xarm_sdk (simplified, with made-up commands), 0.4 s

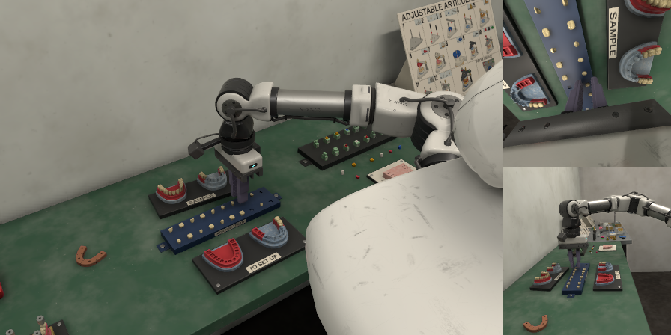R 729 89 36, -1 0 -100, 98 21 -1, 16. Base. Camera -19 338 689, 75 -28 -60, -36 -93 -1
arm.set_servo_cartesian([729.3, 88.7, 35.6, -179.6, 0.0, 102.3])
arm.set_gripper_position(126)
base.move(0.0, 0.0, 0.0)

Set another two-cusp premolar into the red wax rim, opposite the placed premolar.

arm.set_servo_cartesian([728.5, 89.7, 27.6, -179.6, 0.1, 102.5])
arm.set_gripper_position(3)
